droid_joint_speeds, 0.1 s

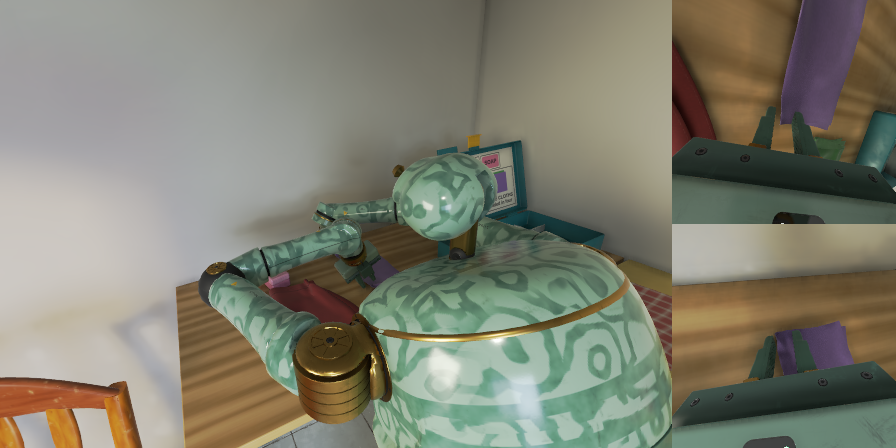R joints 124 -12 -109 44 -131 93 -158, 765 7 28, 52 -26 -82, 5 -94 33, 25. L joints 115 29 -85 117 101 -84 120, 549 1 26, 28 -39 -88, 3 -91 41, 24. Torso joints 86. Base. Camera -156 337 544, 86 -32 -40, -37 -92 -8

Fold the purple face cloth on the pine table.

[-0.01, -0.04, 0.13, -0.08, 0.07, -0.10, 0.06, 0.78, 0.12, 0.04, -0.05, 0.01, 0.20, -0.16, 0.01, 0.78, 0.000, 0.000, 0.000, 0.00]
